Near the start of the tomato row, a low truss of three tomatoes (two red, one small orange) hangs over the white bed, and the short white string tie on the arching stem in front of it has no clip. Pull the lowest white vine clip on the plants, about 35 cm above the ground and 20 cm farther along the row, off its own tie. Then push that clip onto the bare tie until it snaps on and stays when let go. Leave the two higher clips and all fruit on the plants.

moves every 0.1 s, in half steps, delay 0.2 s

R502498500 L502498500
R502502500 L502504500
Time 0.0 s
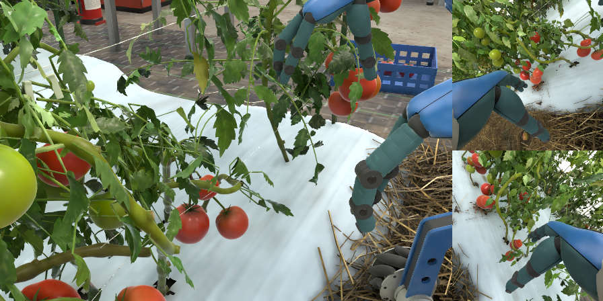C530 R534553397500600500400500498096t515488623i521606624m504606625e616544442 L542555323500600500600500502096t515512623i521394624m504394625e632549297

R500516500e500518500 L502518500e500518500
R500534500e500536500 L500534500e500536500
R500550500e502550500 L500548500e500550500
R500550500e502548500 L500548500e502548500
R502544500e500546500 L502544500e500548500
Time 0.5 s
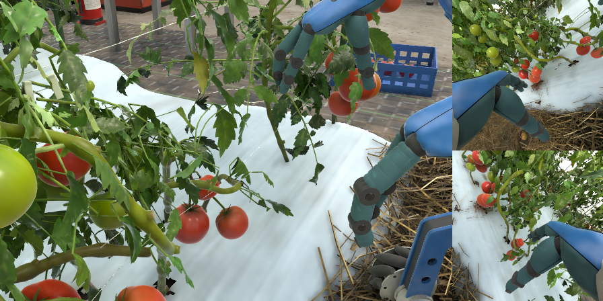C530 R534559397500600500400500498096t515488623i521606624m504606625e616550442 L542561323500600500600500502096t515512623i521394624m504394625e633554297

R502528500e494538501 L500528500e494540501
hold
hold
hold
hold
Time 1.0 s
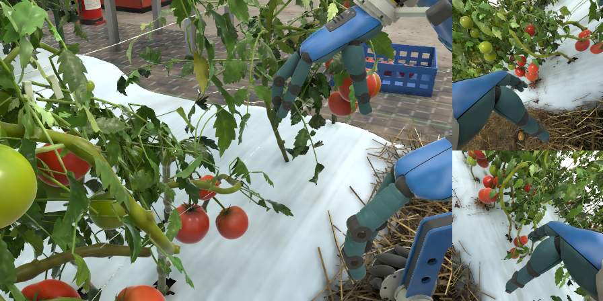C530 R534565397500600500400500498096t515488623i521606624m504606625e616557442 L542567323500600500600500502096t515512623i521394624m504394625e632561297

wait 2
Ri499500500m500495500
Ri497500500m500471496
Ri495500500m501446477
Ri495500500m502447460
Rm502468455
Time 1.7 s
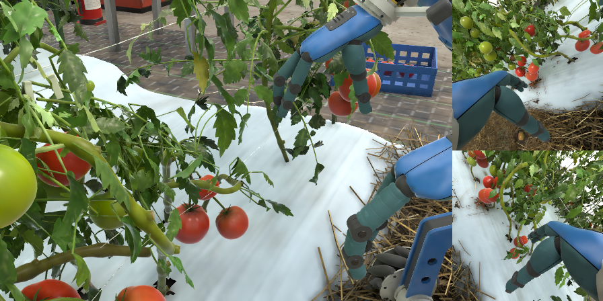C530 R534565397500600500400500498094t515488623i519606624m504587624e616557442 L542567323500600500600500502096t515512623i521394624m504394625e632561297

Rm501489471
hold
Rm500500496
hold
Rt500503501i500494501
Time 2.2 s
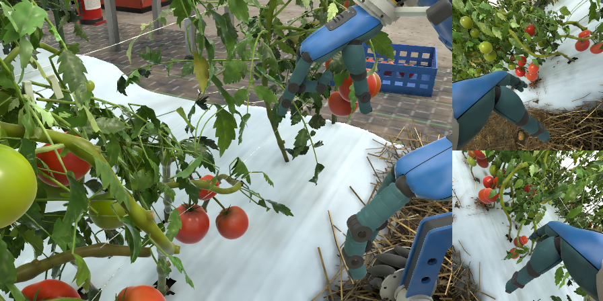C530 R534565397500600500400500498072t515488623i515605624m506544574e616557442 L542567323500600500600500502096t515512623i521394624m504394625e632561297

R495498493501500506500t500512502i500483502
R490496485500500512500t500511501i500484501
R480496473499498518500t500513500i500487500
R472496464500498524500t500509500i500489500
R467498452501496532500t500511500i500487500
R464496449499496536500t500512500i500488500
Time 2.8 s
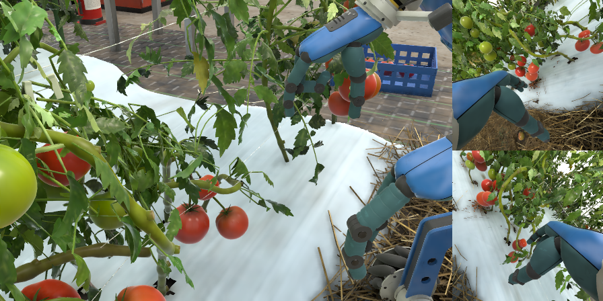C530 R531565393492600500400492498048t515502625i515586625m506544574e616557441 L542567323500600500600500502096t515512623i521394624m504394625e632561297

R462496447500496538500t500510500i500488500
R460498447497496537500t500510500i500488500
R460498445498496539500t500509500i500488500
R458498446498496539500t500510500i500495500
R460498447500498538500t500511500i500495500
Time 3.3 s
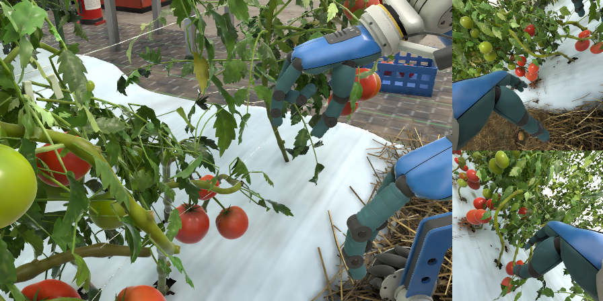C530 R519565380461592498408461495021t515519625i515566626m506544574e618559436 L542567323500600500600500502096t515512623i521394624m504394625e632561297

R458498448500496538500t500512500i500497500
R460500447500496538500t500506498i501492498e492504471
R458500448500496538500t500502500i500498500e473500484
R458502448499496536500t500507498i501493498e453494497
R454504452499496535500t502519494i503483493m500500497e445492496
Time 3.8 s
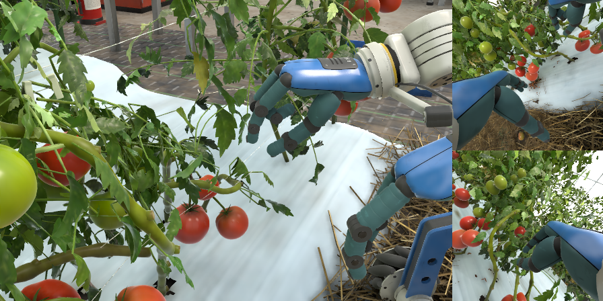C530 R509564368437578497423437493005t515531624i516558625m506544574e616560429 L542567323500600500600500502096t515512623i521394624m504394625e632561297

R456510464500496526500t500501500i500500499m500499500e443488496
R455516472499498518500i498508503m500500501e443486496
R455522482498500510500t499494502i498509503e447486496
R450528489499500506500
R449532496
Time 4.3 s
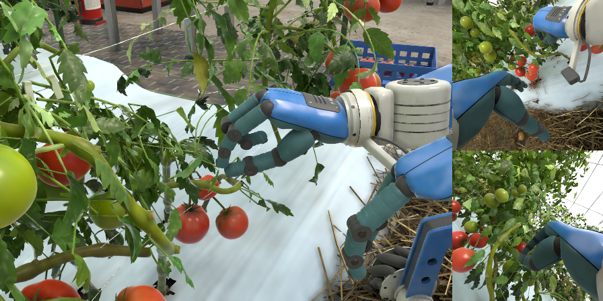C530 R498567359421562495439421491001t515535624i516557625m506544574e603557428 L542567323500600500600500502096t515512623i521394624m504394625e632561297

R449534497500500502500i500501500
R455532499
R465526499
R480512499
R492504499
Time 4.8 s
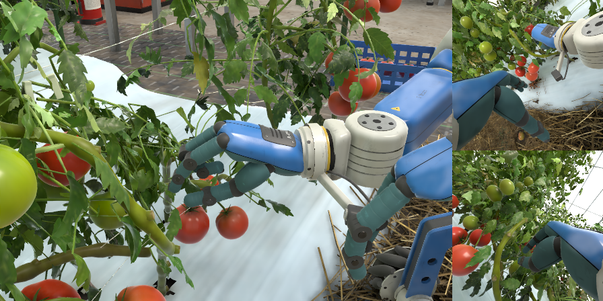C530 R486576357420560495441420492004t515533624i516560625m506544575e595555423 L542567323500600500600500502096t515512623i521394624m504394625e632561297

hold
hold
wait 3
R502494502
hold
hold
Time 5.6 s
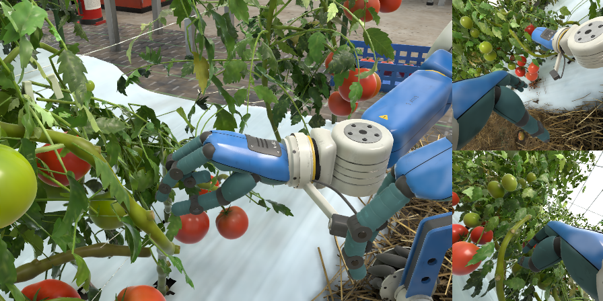C530 R485576357420560495440420492004t515533624i516560625m506544575e594555423 L542567323500600500600500502096t515512623i521394624m504394625e632561297

hold
R492504499
R482512499
R473518498
R471518498
R471518498
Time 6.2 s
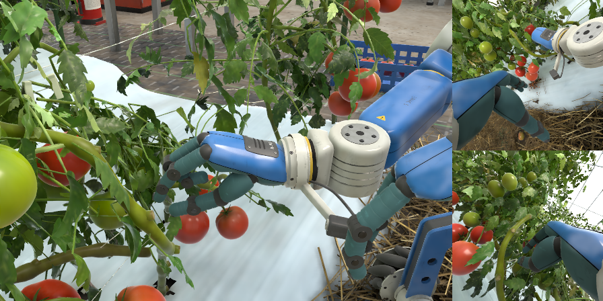C530 R482578357420560495440420492004t515533624i516560625m506544575e592554421 L542567323500600500600500502096t515512623i521394624m504394625e632561297

R471518498500498500500
R473518498
R478514499
R484510498
R486506500
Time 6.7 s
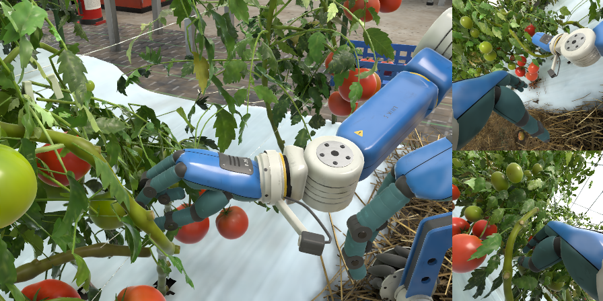C530 R475583357420560494440420491004t515533624i516560625m506544575e586551418 L542567323500600500600500502096t515512623i521394624m504394625e632561297

R488506500
R490506499
R490506501
R490506501
R492504501508498497500t500504499i501496499m500500499
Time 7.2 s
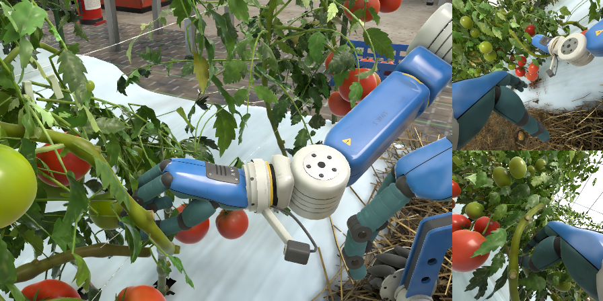C530 R472585356420560494440420491003t516534624i516560625m506544575e583549416 L542567323500600500600500502096t515512623i521394624m504394625e632561297

R496500501514494496500t500510497i501490497m500500497
R498496500517492493500t501517494i503484494
R500496502517490493500t501517494i503485494m500500497
R500496502519492493500t501522490i504480490m500500497
R500494502517492493500t501520491i503482491m500500497
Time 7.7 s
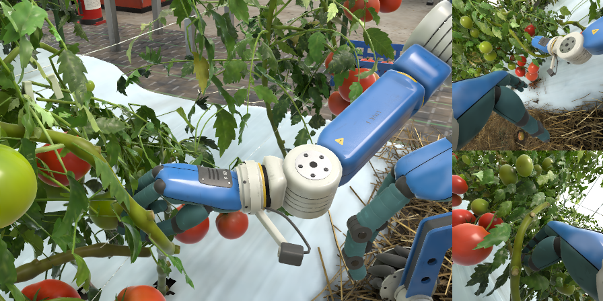C530 R471587356423563497438423483000t517539623i517553624m506544572e582549417 L542567323500600500600500502096t515512623i521394624m504394625e632561297

R500494502512494496500t500518492m500500497
Rt500516494i503485493m500500497
Rt500513495i503488495m500500497
Rt500515494i503485494m500500497
Rt501525487i504476486m500500497
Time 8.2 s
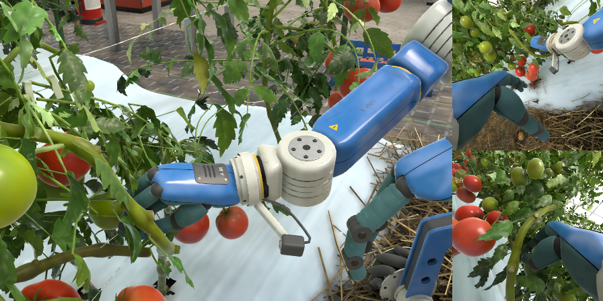C530 R471587356425566499437428472000t517540623i517553623m506544567e582549418 L542567323500600500600500502096t515512623i521394624m504394625e632561297

R500496502t501528486i503474485
Rt501529485i503473484m500501498
hold
hold
Ri505473484
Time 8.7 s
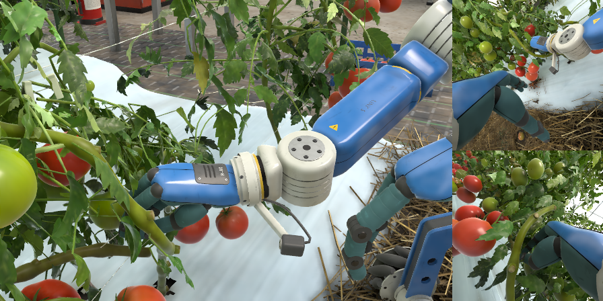C530 R471587356425566499437428472000t517541623i517552623m506545563e582549418 L542567323500600500600500502096t515512623i521394624m504394625e632561297

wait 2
R501494506
R503494506
R505494507
R507494507
R507494509
R507492509
R507494509
R506496501t504525488i505475486
R506496501t503518492i503481491m500500499
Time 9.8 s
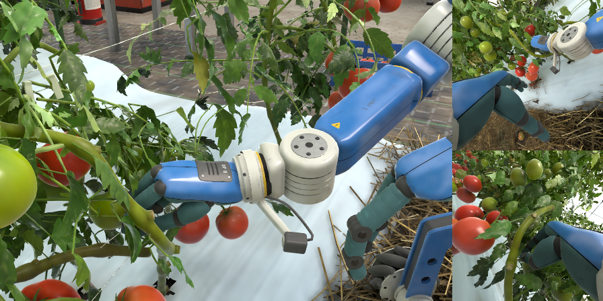C530 R472586357425566499437428472000t515542622i517553624m506545563e583549420 L542567323500600500600500502096t515512623i521394624m504394625e632561297

R506496501t503511496i502488495m500500498
R507496503t502510496i501489495m500500499
Ri501489495
R505496503
R505496503
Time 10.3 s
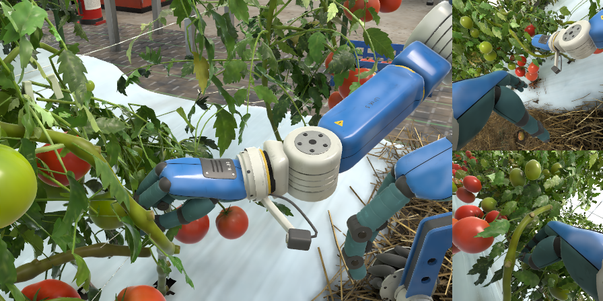C530 R474586358425566499437428472000t517540623i517553624m506545562e584550421 L542567323500600500600500502096t515512623i521394624m504394625e632561297

hold
hold
hold
R514486500
R526474500
R540462500
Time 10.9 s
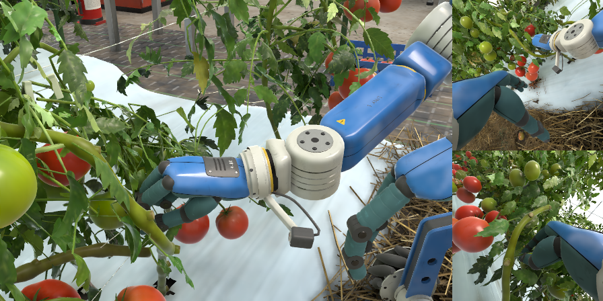C530 R475585358425566499437428472000t517540623i517553624m506545562e585550421 L542567323500600500600500502096t515512623i521394624m504394625e632561297

R547456501e529512530
R551458503502500500500
R552462508
R553472514504500497500
R554480524506498497500
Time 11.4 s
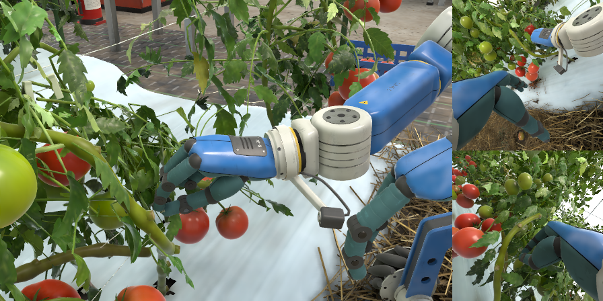C530 R484577359425566499437428472000t517540623i517553624m506545562e593553428 L542567323500600500600500502096t515512623i521394624m504394625e632561297

R560496538511496494500
R567508553515496494500e543498568
R572518562517496493500e546492576
R575522568519496491500
R575524568519494491500t502513495i502488495m500500501
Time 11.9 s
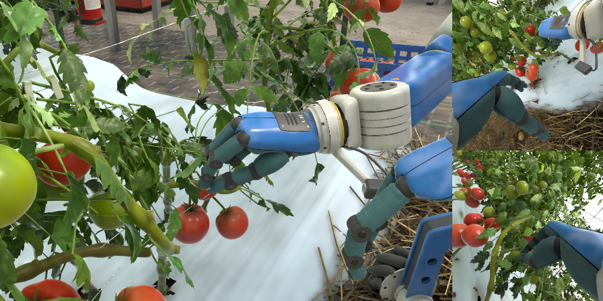C530 R498576367428569503435433465000t517540623i517553624m506545562e602554442 L542567323500600500600500502096t515512623i521394624m504394625e632561297

R575524568521494491500t502517493i503485493
R575526568521494491500t502516494i503486494
R571524566519496491500t501511496i501490496
R562522562517496491500i500489495e539468559
R546518552513496494500e527470548
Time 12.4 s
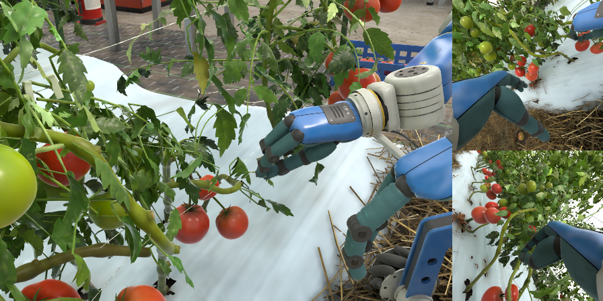C530 R518583385433573512432446451000t517541623i519553624m506545563e615549459 L542567323500600500600500502096t515512623i521394624m504394625e632561297

R524516541512498496500t501511496
R502514530
R481512525504500497500
R469512523
R466510519
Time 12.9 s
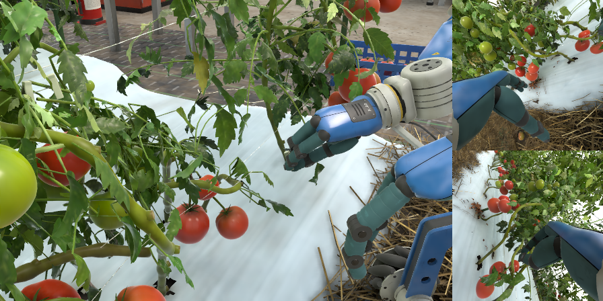C530 R523587395435574517431452446000t517540623i518553624m506545563e619544467 L542567323500600500600500502096t515512623i521394624m504394625e632561297

R470508515
R481502509
hold
hold
hold
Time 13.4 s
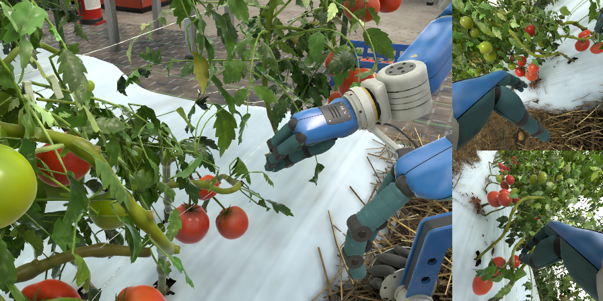C530 R517590398436575517431453445000t517540623i518553624m506545563e615543467 L542567323500600500600500502096t515512623i521394624m504394625e632561297

R497500496t502511496i501491496
R493500493500500502500t502509497i500493497
R488502490t502507498i500494498
R486500490t501506498i500495498
R484500490t501506498
R487500492t501505498i501495498
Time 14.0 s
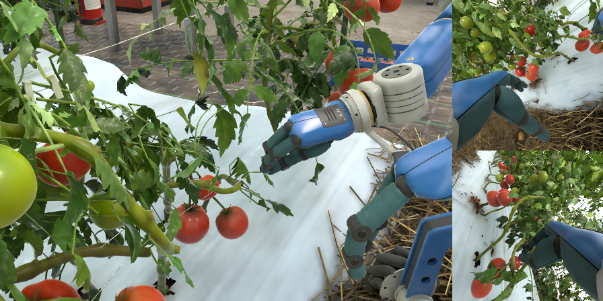C530 R515590397435574517431452445000t517540623i517553624m506545563e614545465 L542567323500600500600500502096t515512623i521394624m504394625e632561297

R489500494
R491500495i501496499
R493500495
R495498497t500504499
R497498496t500505499
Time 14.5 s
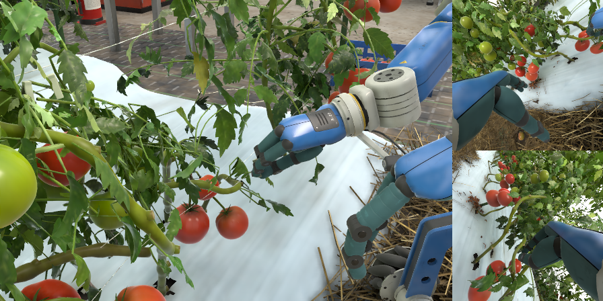C530 R512591395435574517431452445000t518540623i517554624m506545563e612545463 L542567323500600500600500502096t515512623i521394624m504394625e632561297

R498498498
R498498498
R496496499i500495498
Rt500506498
R498496498
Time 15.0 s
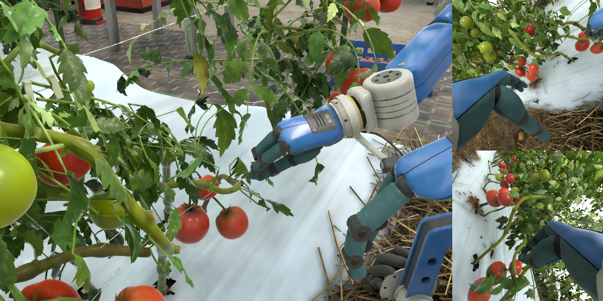C530 R511591395435574517431452445000t518539624i517553624m506545563e611546463 L542567323500600500600500502096t515512623i521394624m504394625e632561297

R498498498
R497498496500500498500e486494504
R495498497501498496500e481490509
R496496499503494493500t501508497i501495498
R496496499505494493500t501511496i501493498
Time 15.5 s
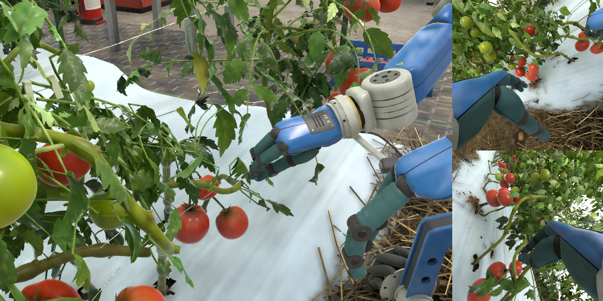C530 R511591394436575517431453445000t517539624i517552624m506545563e609545463 L542567323500600500600500502096t515512623i521394624m504394625e632561297

R496496499503494493500t501513495i501492497
R495496497501496496500t501514495i502491497
Rt501516494i502490496
Rt501517493i502489495
hold
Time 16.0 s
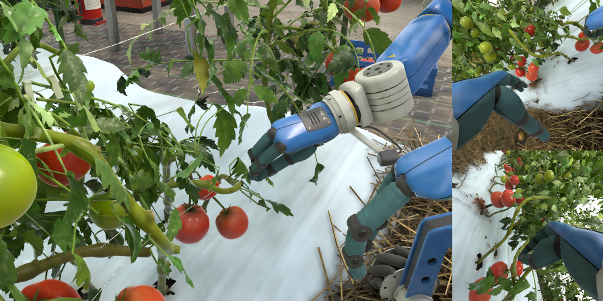C530 R511591394439577517431458442000t517539624i517551624m506545563e606542465 L542567323500600500600500502096t515512623i521394624m504394625e632561297

R498496498500500500500
hold
hold
R495498497501496496500t503526488i504482491
R493496495505494491500t503533483i505475486
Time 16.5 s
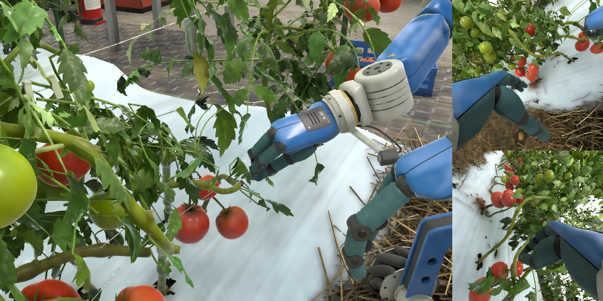C530 R511591394439578517430458442000t517539624i517551623m506545563e606542465 L542567323500600500600500502096t515512623i521394624m504394625e632561297

R491496495504492487500t504533482i506475485
R491496495504492485500i505476486
R489496494502492486500
R489496494504492485500
R489496494502494486500
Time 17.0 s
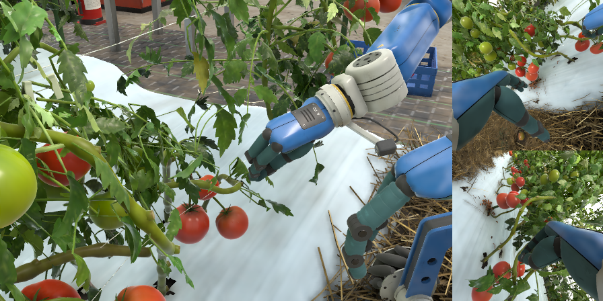C530 R510591394446583516430467437000t518538624i517549623m506545563e599537468 L542567323500600500600500502096t515512623i521394624m504394625e632561297

R491496493502494488500
R489496492500496488500
R489496492498496488500
R489496492498498488500i505479488
R487498492498498488500
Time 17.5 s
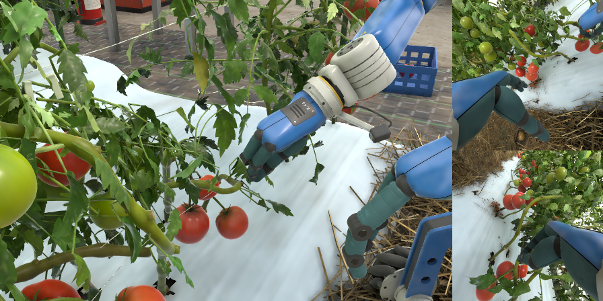C530 R509591394456588515429476434000t518537624i518547622m506545563e592532470 L542567323500600500600500502096t515512623i521394624m504394625e632561297

R486498490498498488500
R486498490498496488500t502536482i505478486
hold
hold
hold
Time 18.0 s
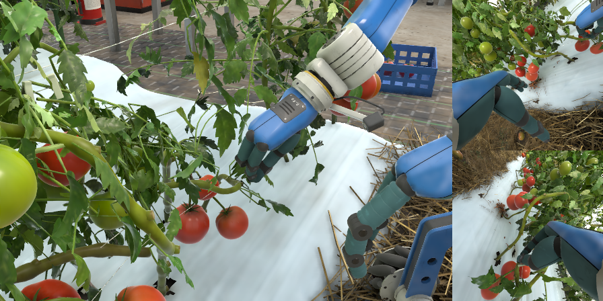C530 R508591393464592515428482433000t518534625i518544621m506545563e586528470 L542567323500600500600500502096t515512623i521394624m504394625e632561297

R497496492499502510500
R501498496499502520500
R506498497500504528500
R508498499498506529500
R508498501497510531500
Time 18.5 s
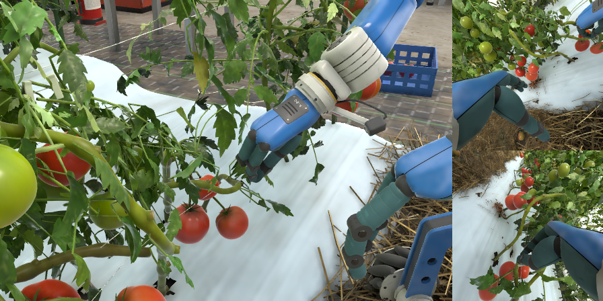C530 R509591393455588515429475434000t518535625i518545622m506545563e592532469 L542567323500600500600500502096t515512623i521394624m504394625e632561297

R510500502493512531500
R511500504491514532500t502535483i505477485e573552471
R511500504490516528500e566546468
R509498505t502530485i505477485e545530477
R507498503497506509500t503531485i506475484e523516489
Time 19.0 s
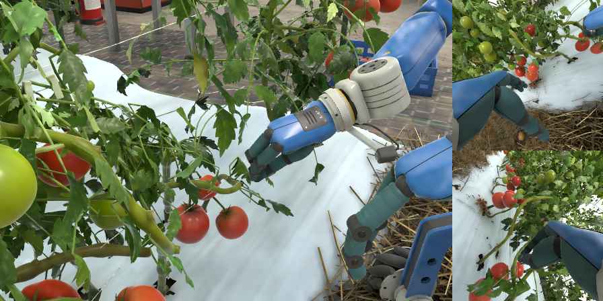C530 R510591394437576516431455443000t517538624i517548623m506545563e607544464 L542567323500600500600500502096t515512623i521394624m504394625e632561297

Rt503531484i506472481
hold
hold
R502496500500500500500
hold
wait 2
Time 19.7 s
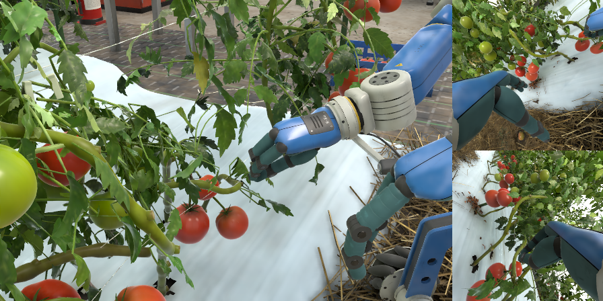C530 R510591394435574517431452446000t517538624i517549623m506545563e610546462 L542567323500600500600500502096t515512623i521394624m504394625e632561297

R500496500
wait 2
R502496500
Rt502521490i504480488
Rt500506498i501495498
Rt500497500i500503500
Rt500496500i500504500
hold
Rt499498500
hold
R502500500
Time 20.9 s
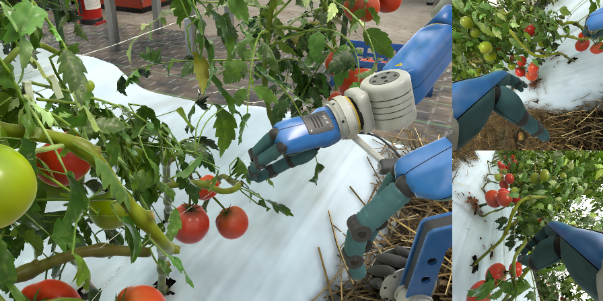C530 R510591394435574517431452446000t518536624i518553623m506545563e610546462 L542567323500600500600500502096t515512623i521394624m504394625e632561297

R503500495502500500500
R509496493
R515490492
R519486491
R519484491i499502501m500500502
R519484491t499500500i499505502m500498507
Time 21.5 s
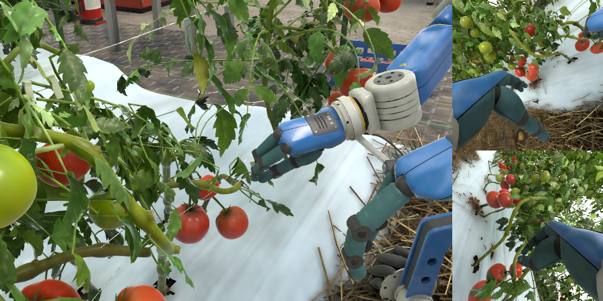C530 R513590393435574517431452445000t517535624i518553623m506545563e611546462 L542567323500600500600500502096t515512623i521394624m504394625e632561297

R519480491t499497500i498508502m500499504
R523474491m500499506
R527464490t499495501i499507501m500501504
R535452489
R540444486t499494500i499507500m500500502e509490517
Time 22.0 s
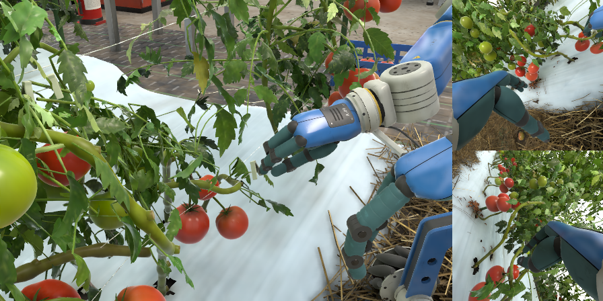C530 R518585390435574517431453445006t516532624i516562625m506544570e613546463 L542567323500600500600500502096t515512623i521394624m504394625e632561297

R544440485m500500502e506490515
R545438487t500495500i500506500
R543440488t500496500m500500502
R539444488t500496500i500504500m500499501
R531456489
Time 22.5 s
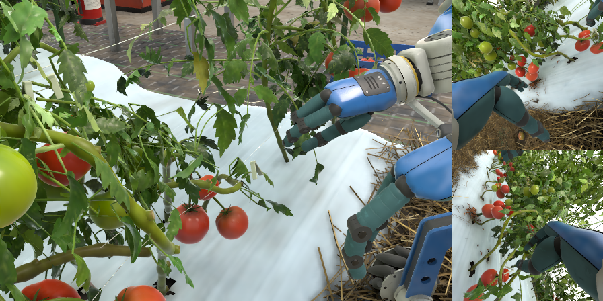C530 R528571387435574517431453445018t515524624i515570626m507544574e615544467 L542567323500600500600500502096t515512623i521394624m504394625e632562297

R521468493
R514482496
hold
hold
Ri500499500
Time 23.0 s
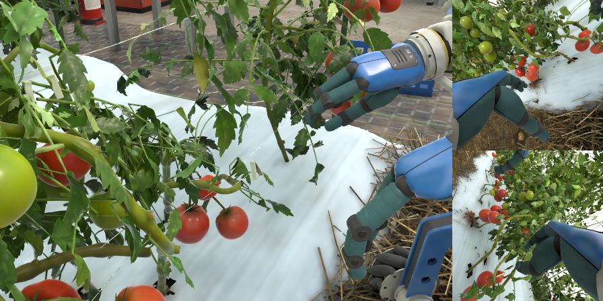C530 R532565386435574517431453445021t515522624i515572625m507543574e616544467 L542567323500600500600500502096t515512623i521394624m504394625e632562297

hold
hold
R500498498
hold
hold
hold
R500496498
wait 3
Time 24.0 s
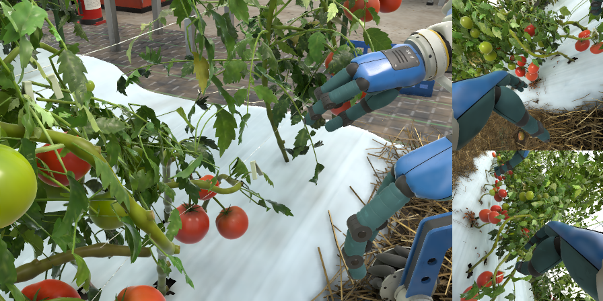C530 R532565386435574517431452445021t515522624i515572625m507543574e616544466 L542567323500600500600500502096t515512623i521394624m504394625e632562297

hold
hold
hold
hold
hold
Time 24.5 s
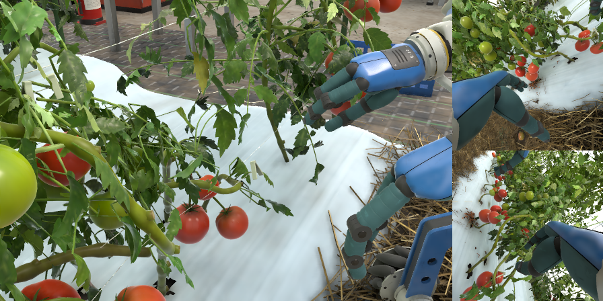C530 R532565386435574517431452445021t515522624i515572625m507543574e616544466 L542567323500600500600500502096t515512623i521394624m504394625e632562297

hold
hold
hold
hold
hold
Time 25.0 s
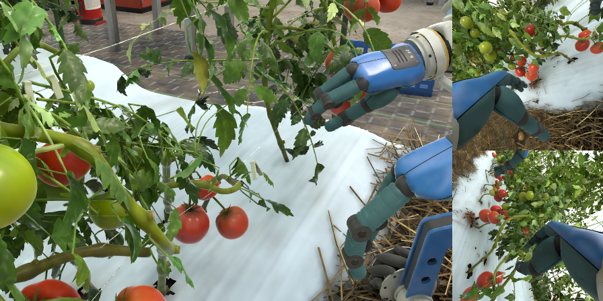C530 R532565386435574517431452445021t515522624i515572625m507543574e616544466 L542567323500600500600500502096t515512623i521394624m504394625e632562297

done
